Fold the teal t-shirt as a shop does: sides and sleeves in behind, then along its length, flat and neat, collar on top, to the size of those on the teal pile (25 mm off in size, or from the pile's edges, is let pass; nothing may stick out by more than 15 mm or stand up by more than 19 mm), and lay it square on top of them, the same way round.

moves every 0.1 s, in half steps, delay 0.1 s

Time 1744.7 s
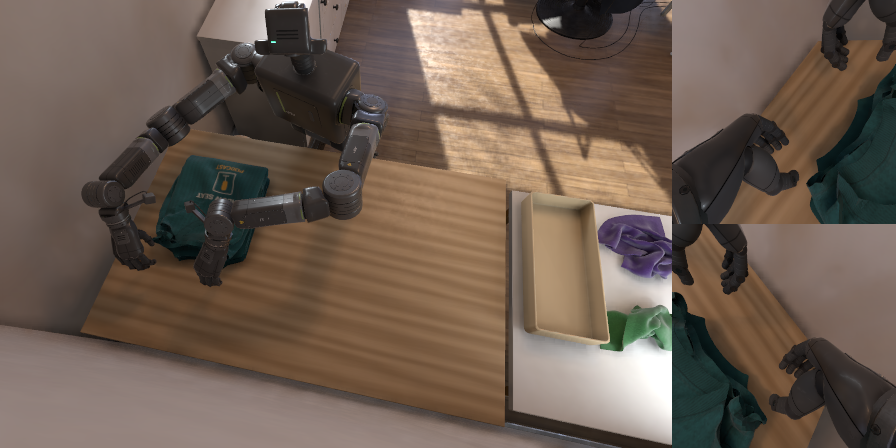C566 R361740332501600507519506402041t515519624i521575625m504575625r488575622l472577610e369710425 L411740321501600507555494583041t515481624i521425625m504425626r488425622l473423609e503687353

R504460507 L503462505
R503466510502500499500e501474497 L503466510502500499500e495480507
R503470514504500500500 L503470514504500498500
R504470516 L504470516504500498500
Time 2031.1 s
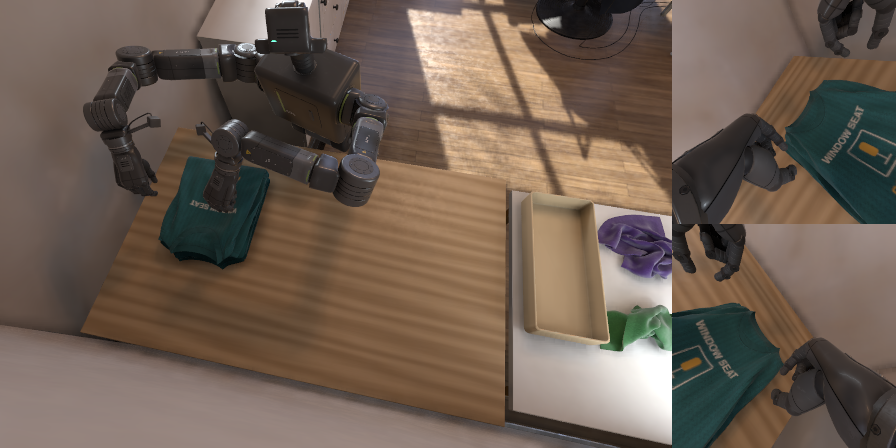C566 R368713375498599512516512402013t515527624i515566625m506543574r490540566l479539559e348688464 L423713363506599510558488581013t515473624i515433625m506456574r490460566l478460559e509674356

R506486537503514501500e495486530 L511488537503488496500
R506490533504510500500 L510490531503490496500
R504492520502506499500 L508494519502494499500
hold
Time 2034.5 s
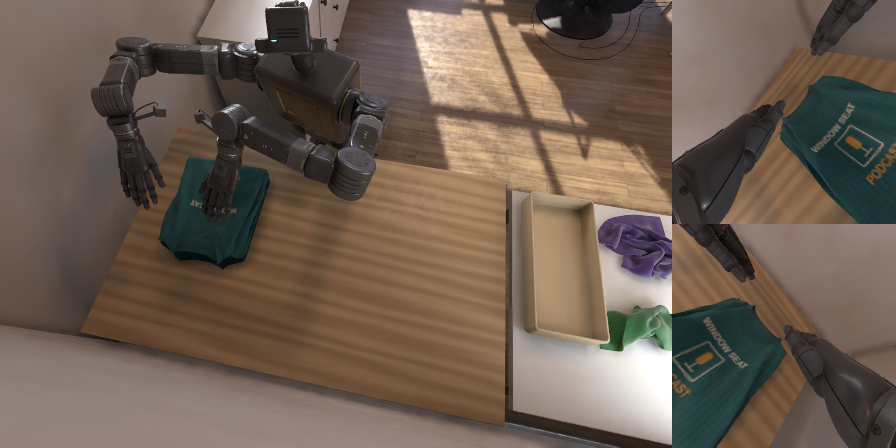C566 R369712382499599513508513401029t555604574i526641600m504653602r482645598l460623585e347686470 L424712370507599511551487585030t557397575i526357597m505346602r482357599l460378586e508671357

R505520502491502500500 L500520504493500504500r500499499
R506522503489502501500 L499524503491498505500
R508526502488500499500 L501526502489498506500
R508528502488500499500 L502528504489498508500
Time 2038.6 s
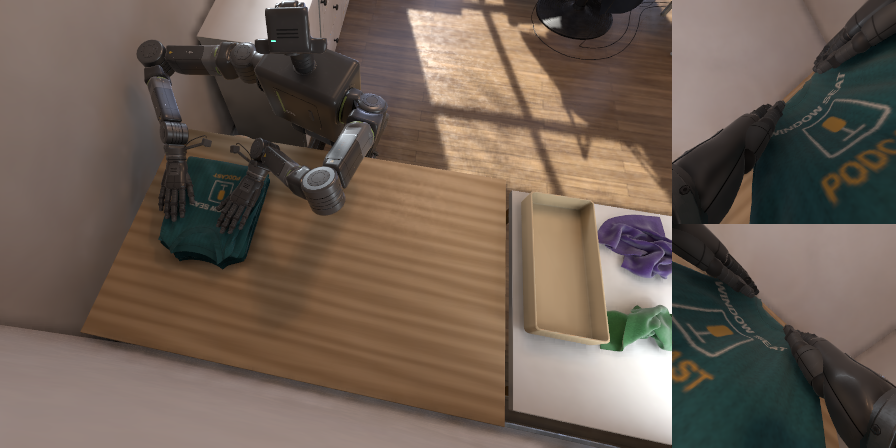C566 R374755382502592461504461408029t555604574i526641600m504653602r482645598l460623585e344712496 L419755371482592466542539582030t556396575i526357597m505346602r482355598l460377585e491690356

R498514501 L504512500
R496514502 L507512501
R496514502 L509514500
R496512502 L509514500
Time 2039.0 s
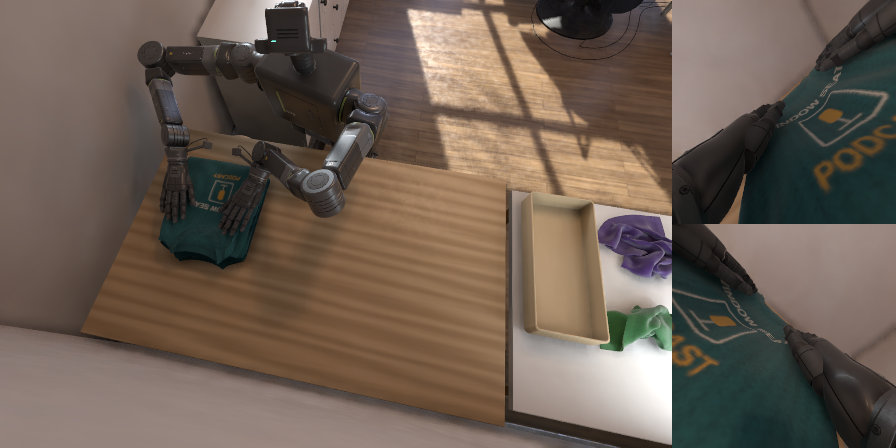C566 R374759382502592461504461408029t555604574i526641600m504653602r482645598l460623585e344713496 L420758370482592466542539582030t556396575i526357597m505346602r482355598l460377585e491693356

R496510502 L509510500
R495510503 L511508499
R495506503 L511506499
R494504501 L511504499
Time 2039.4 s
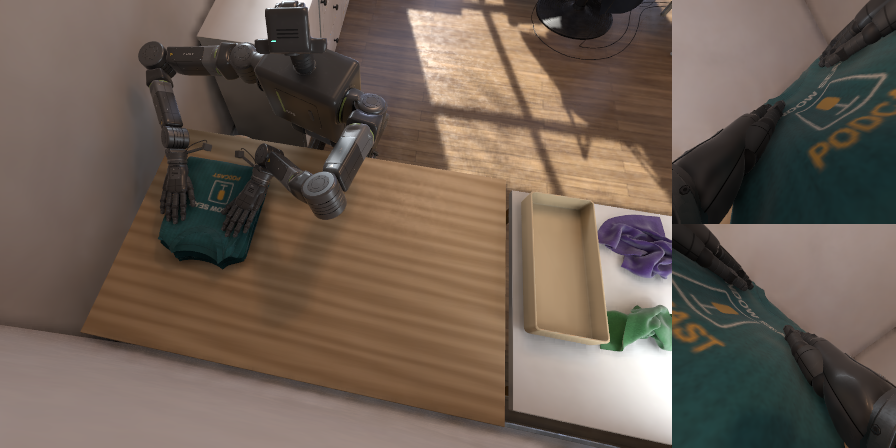C566 R372762382502592461504461408029t555604574i526641600m504654602r482645598l460623585e344714496 L422761370482592466542539582030t556396575i526357597m505346602r482355597l460377585e491695355

R494502501i501503496 L511502499m499501501
Ri501503495
Ri501504494
Ri500504494
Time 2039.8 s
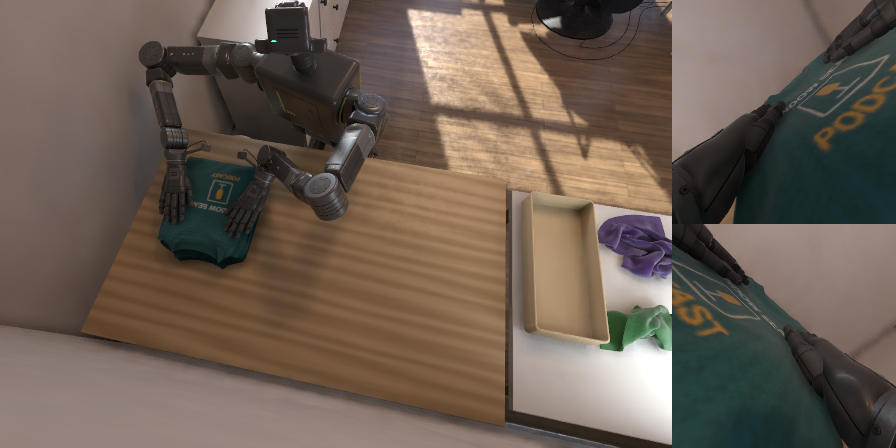C566 R371763383502592461504461408029t555604574i527642599m504654602r482645598l460623585e344714497 L423762370482592466542539582030t556396575i526357597m505346602r482355597l460377585e492695355

Ri500504493 Lm499501500
Ri500502497
hold
hold
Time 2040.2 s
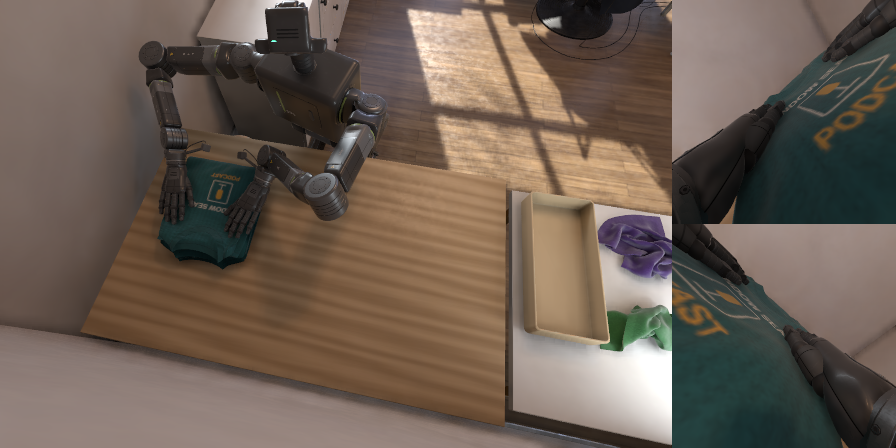C566 R371763383501592461504461408030t555604574i527643597m504654602r482645598l460623585e344714497 L423762370482592466542539582030t556396575i526357597m504347602r482355597l460377585e492695355

Ri500501498 Lm499500501
Ri500501498m500499501
R503490501i500501498 L503490501m500500501
R503478501i500503497 L503480501e498482505
R501472502 L503474501
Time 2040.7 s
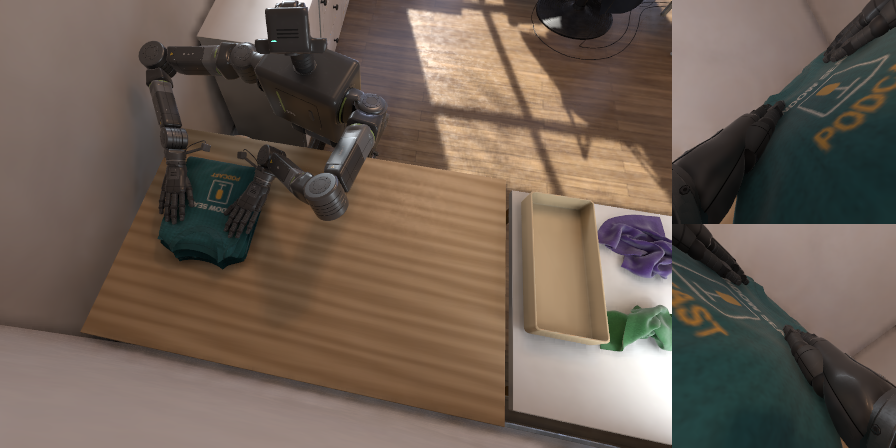C566 R371762383502592462504462408029t555604574i527642600m505653602r482645598l460623585e344713497 L423762370482592466542539582030t556396575i526357597m504347602r482355597l460377585e492695355

R504470503 L503472501
R504472503i500501498m500501500 L503474501
R504474503i500499500 L502474504
R505476509500502500500i500499501 L504476512
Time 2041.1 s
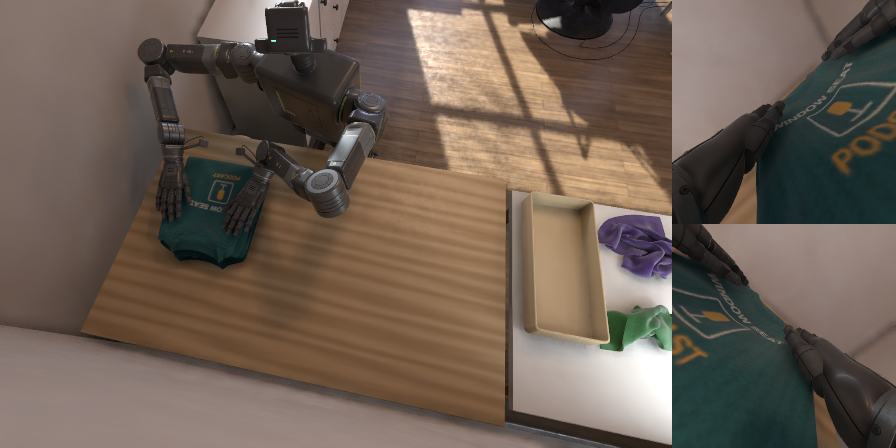C566 R371756383502592462504462408030t555604574i527644596m505653602r482645598l460623585e344711498 L423756370482592466542539582030t556396575i526357597m504347602r482355597l460377585e494691355

R510476519503506501500m500500499 L508474523501500497500
R516476535504508500500m500499500 L511476537504500495500
R518476547506508499500 L512478553505500497500e475488513
R518484551504506500500 L515486558504500498500e467494515
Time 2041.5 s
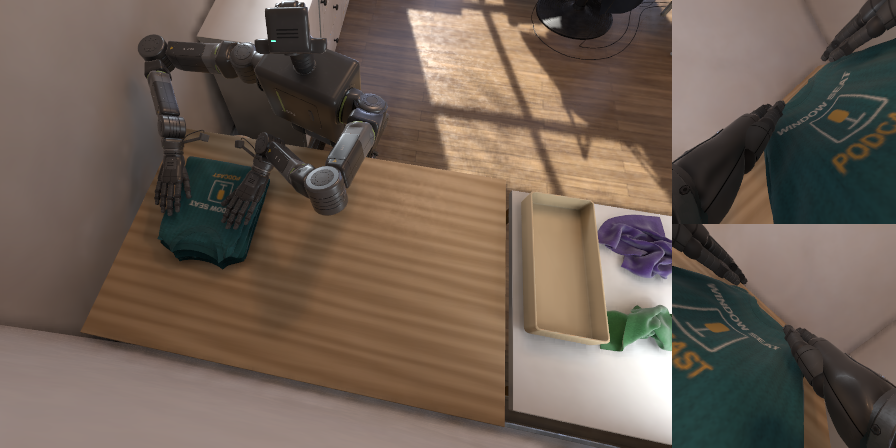C566 R372752387500593463501463407030t555604574i527644597m505653602r482645598l460623585e345710501 L424752375483593467543537583030t556396575i526357597m504347602r482355597l460377585e492689356

R516494552503504501500m500501500 L515494558504500498500e462502518
R516502555503502501500 L512502557e456498523
R515506558 L513506559e448498530
R515510553 L512510553e451508528
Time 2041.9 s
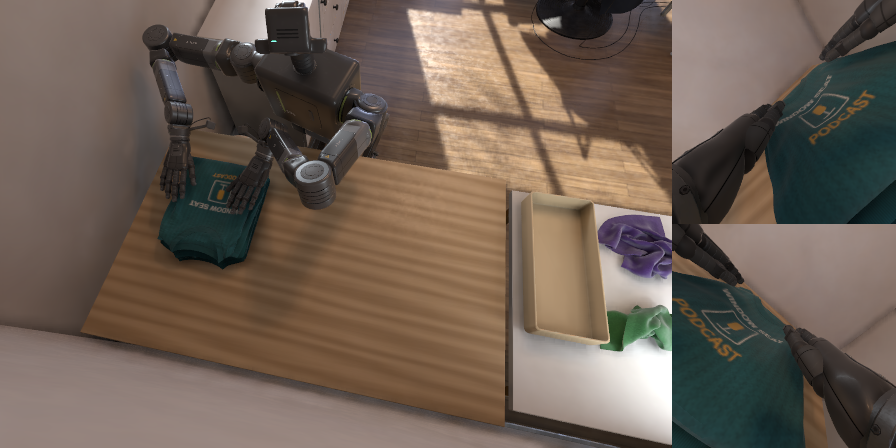C566 R375750399499594465498465406030t555604574i527643597m505654601r482645598l460623585e347708511 L427750387484594470543534584030t556396575i526357597m504347602r482355597l460377585e484688360

R511514542 L510514540e464526517
R508514523 L508514523e479536507
R505516509 L505516509e489538501
R504516503 L501514502e496528497
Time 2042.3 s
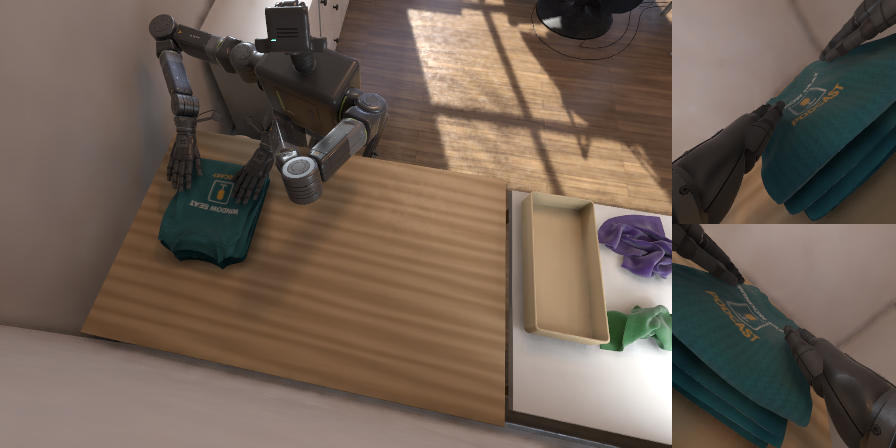C566 R377753408499594465498465406030t555604574i527643597m505654602r482645598l460623585e351707520 L429753396484594469543534583030t556396575i526357597m504347602r482355597l460377585e477692364

R503516501 L503516501
R503518501 L503516501
R503518501 L503518501
R503516501 L503516501
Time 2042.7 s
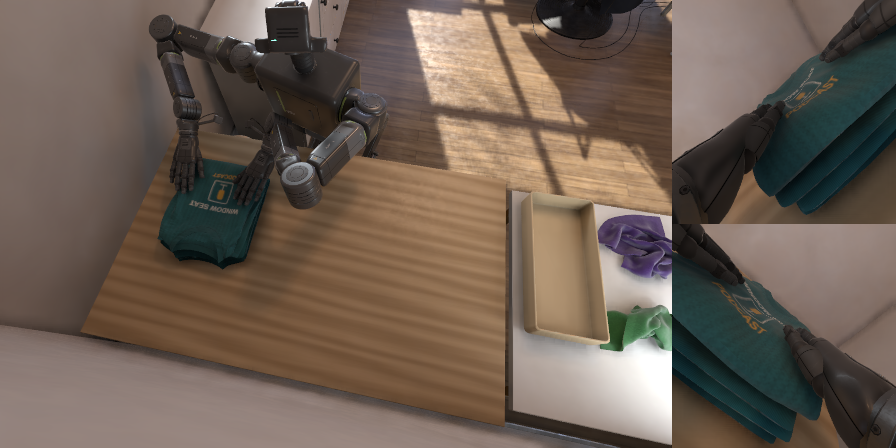C566 R377757408499594466498466406030t555604574i527643597m505654602r482645598l460623585e351707520 L429757396484594470543534583030t556396575i526357597m504347602r482355597l460377585e476697363

R503514501 L503514501
R501510502 L503510501
R501508502 L501506502
L501504502
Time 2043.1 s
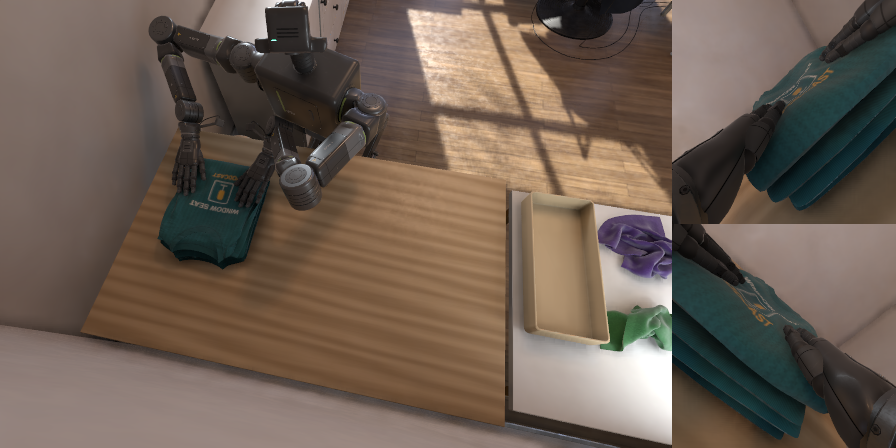C566 R378761408499594465498465406030t555604574i527644597m505654602r482645597l460623585e351707519 L429760397484594470543534583030t556396575i526357597m504347602r482355597l460377585e475699364

Rm500499500
Rm500499499 Lt499500500m501500500
hold
L503498501
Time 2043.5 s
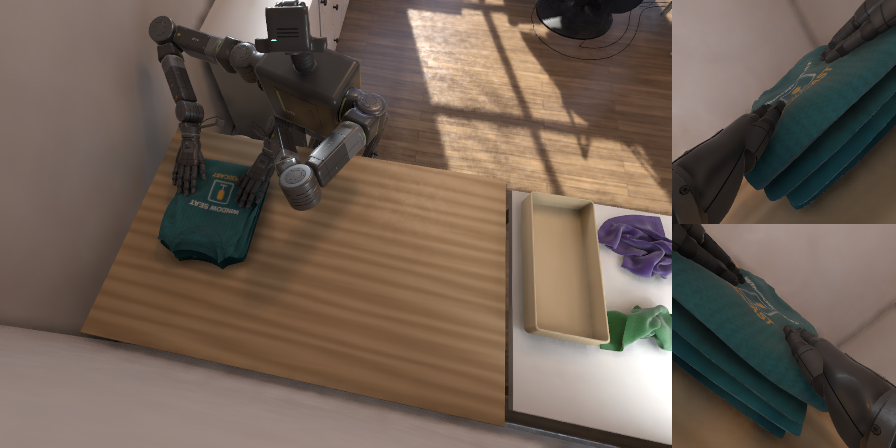C566 R377761408499594465498465406030t555604574i527644597m505653602r482645597l460623585e351708519 L429761397484594470543534583030t556396575i526357597m504346602r482355597l460377585e475700364

Rm499499501
Rm499500501
hold
Rm500499502 Lt501500500m500501500
Ri499499501
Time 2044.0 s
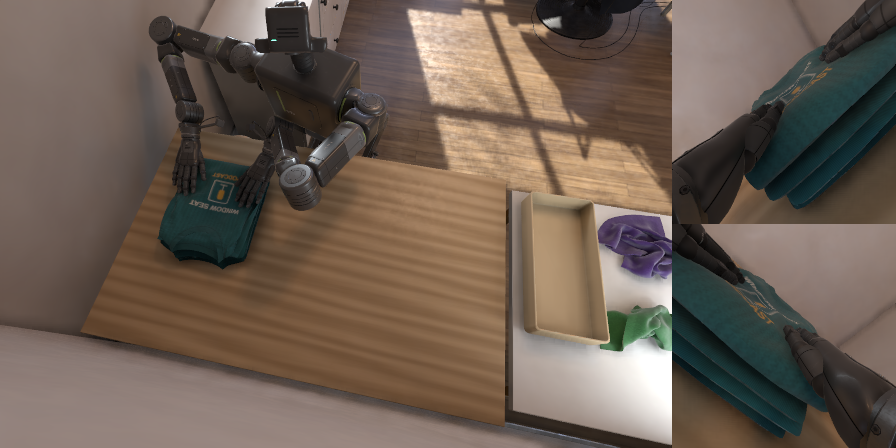C566 R377761408499594465498465406030t555604574i527644596m504654601r482645597l460623585e351708519 L429761397484594470543534583030t555396574i526357597m504346602r482355597l460377585e475700364

Rr501499501
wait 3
Lm500500501
hold
Ri500499500
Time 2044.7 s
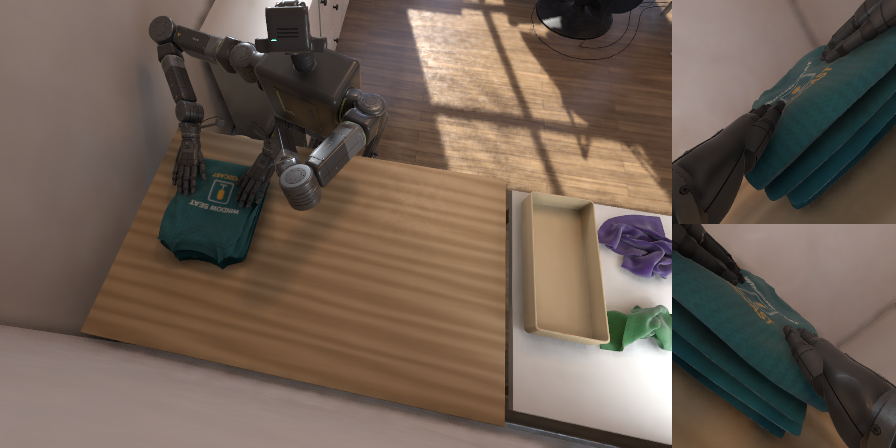C566 R377761408499594465498465406030t555604574i526643597m504653602r483645597l460623585e351707519 L429761397484594470543534583030t556396574i526357597m504347601r482355597l460377585e475700364

hold
Rr500500501
R503492501 L502490499t499500499
R503482501i500499502 L502480499
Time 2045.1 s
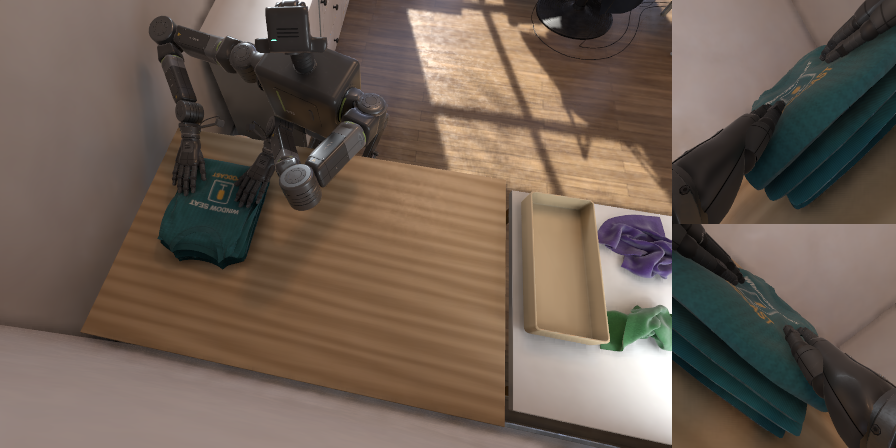C566 R377761408499594465498465406029t555604574i526643596m504653602r483645597l460623585e351707519 L429761397484594470543534583030t556396574i526357597m504346602r482355597l460377585e475700364

R502472499 L503472501
R502468499i500500501r499500500 L503470501t501500500e503478501
R504464500i500501499m500501500 L502466499t500500501e504472500
R504462500r500500499 L502464499t500500501e505470502
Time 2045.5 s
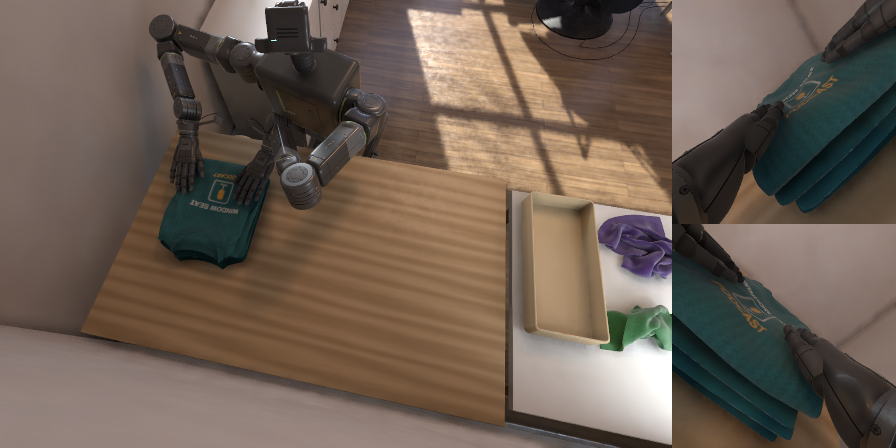C566 R377756408499594466498466406029t555604574i526643598m504653602r482645598l460623585e351707521 L429755397484594470543534583030t555396574i526357597m504347602r482355597l460377585e476695363

R503460501502500499500 L503462501e505462504
R502460499503500501500 L503462501502500499500e509446504
R501458497507498501500r500499500 L501460497507500496500e519434506
R502456495512498501500r500503496 L500456496511502494500e530434502
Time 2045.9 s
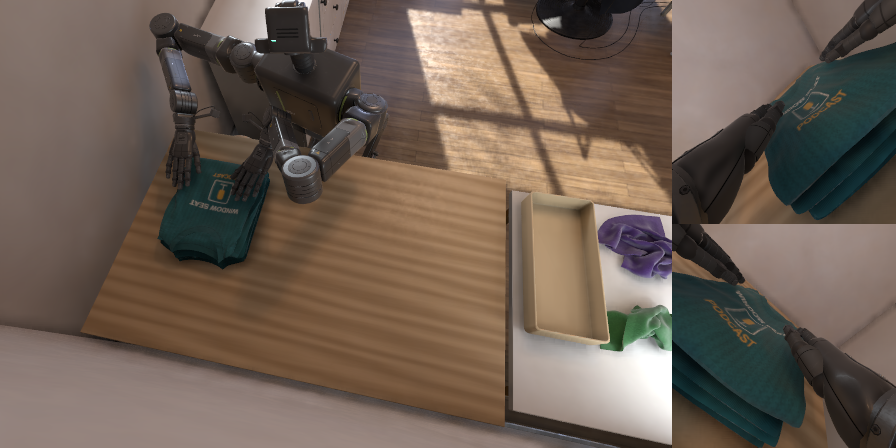C566 R377749408499594467498467406030t555604574i526643597m504654602r483642601l460623585e351706521 L429748397485594470543534584030t555396575i526357597m504347602r482355597l460377585e478688364

R500456491513498500500 L500456491512502493500e538440498
R500456487514496501500 L500456487512502493500e546442498
R497452481514496501500e484490457 L500454482512502493500e550456496
R497456481516496501500 L499456480514502493500e548476488
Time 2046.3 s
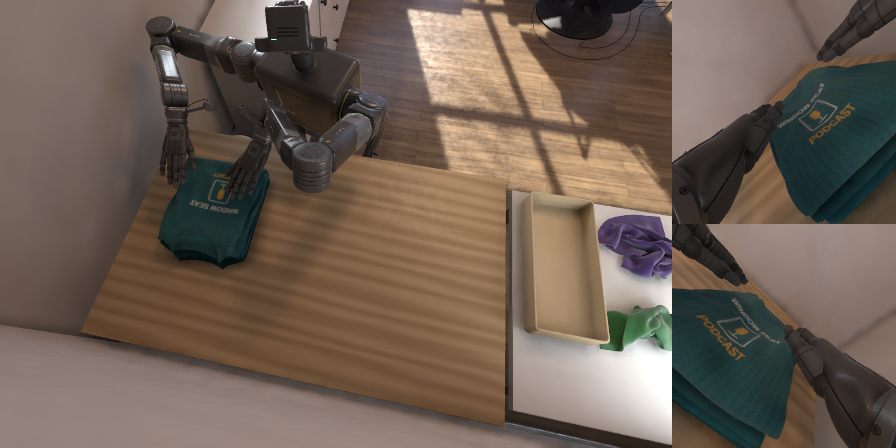C566 R377740407499597475500475403030t555604574i526643597m504654602r483642601l460623585e349705515 L428739395489597478546524586030t555396575i526357597m504347602r482355597l460377585e486674364

R494452476514498501500r500499500 L497454477512502493500
R495456473516498501500r499503496 L498456474512502493500
R494456472514496501500 L498456470512502493500
R493458470514496501500 L497458468514502493500
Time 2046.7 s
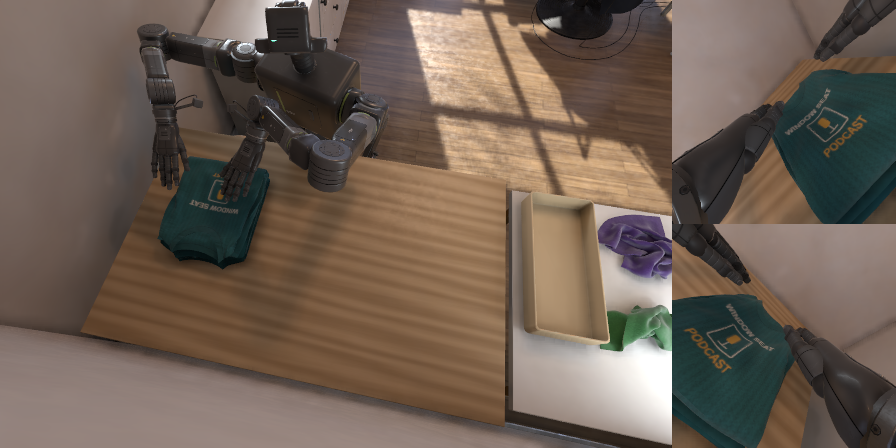C566 R375729401500599489502489401030t555604574i526643597m504654602r483641603l460623585e345701500 L428729390495599489548512587030t555396575i526357597m504347602r482355597l460377585e498670361

R494460467514498501500 L496460466512502493500
R493460465513498500500r500503496 L496462466511502494500
R490462464512496501500 L496464463511502494500
R491466466512496501500 L496466463511502494500
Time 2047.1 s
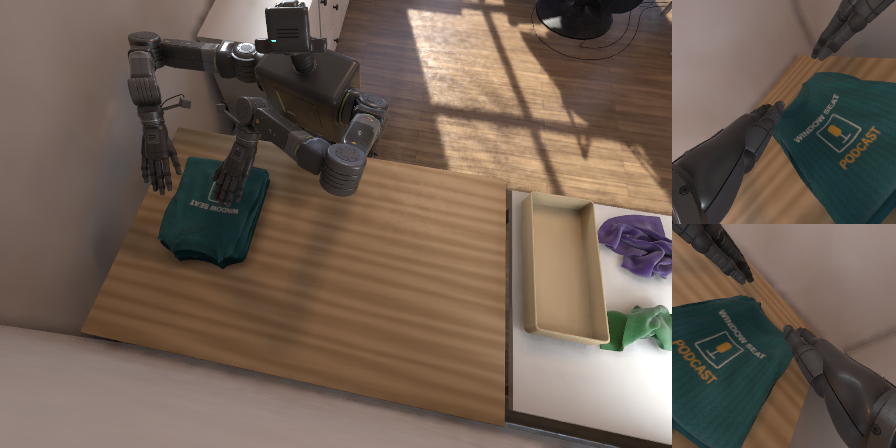C566 R373722395500600498504498400030t555604574i526643597m504654602r482642601l460623585e343698490 L427722384500600498550502587030t555396575i526357597m504347602r482355597l460377585e503670359

R493468465512498501500 L496470466511502494500
R493470465512498501500 L497472468509500495500
R493474470510498502500 L498476470509500495500
R494476472508498502500 L498476470507502496500
